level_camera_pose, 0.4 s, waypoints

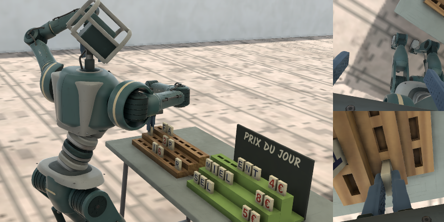R -46 759 2085, -1 100 1, -86 0 -51, 11. L -327 412 2051, 0 100 1, 75 0 -66, 110. Base. Camera 846, 1 31 95, 100 -4 0
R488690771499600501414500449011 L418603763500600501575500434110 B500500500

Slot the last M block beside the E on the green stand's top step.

R490681769499600501414500449000
